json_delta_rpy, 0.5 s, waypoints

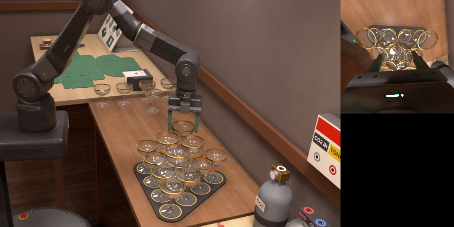R 586 -260 214, 0 0 -100, 98 -20 0, 81. Base. Camera 288 -1489 908, 18 87 -45, 98 -17 6

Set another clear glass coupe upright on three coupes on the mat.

{"arm": {"position": {"x": -1.5, "y": -3.8, "z": -10.6}, "grip": 0.88}, "base": {"forward": 0.1, "left": 0.0, "turn_left": 0.0}}
